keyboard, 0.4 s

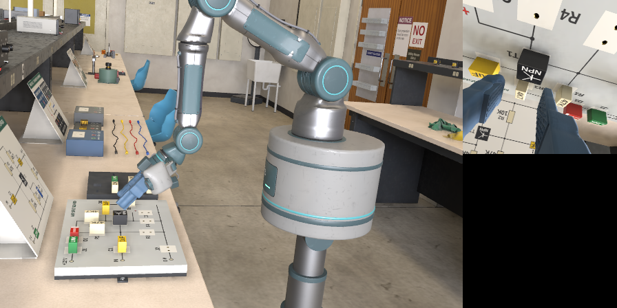R -248 501 1339, -64 75 -15, 22 -1 -98, 44. Base. Camera 597, 2 24 97, 100 -9 0

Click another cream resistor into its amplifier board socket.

> a14 r12 w82 e22 x14
